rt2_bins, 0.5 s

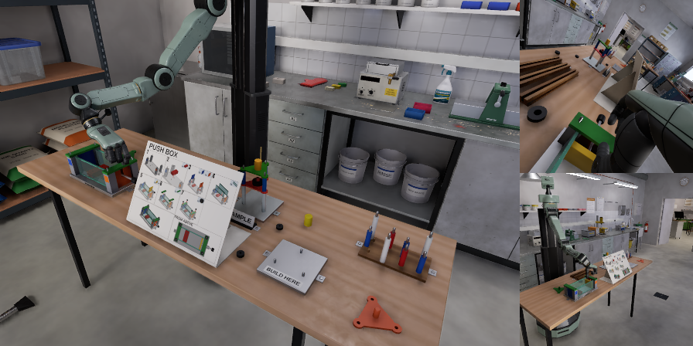R 615 250 116, -3 3 -100, -44 90 5, 23, tips 22 27 129, 22 86 130, 8 52 88, -13 49 78. Base. Camera 735 1510 734, -46 -74 -49, -86 52 2

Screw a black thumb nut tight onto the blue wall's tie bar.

0 128 128 151 128 128 128 204 128 128 128 128 128 128 128 128 129 128 128 129 128 128 128
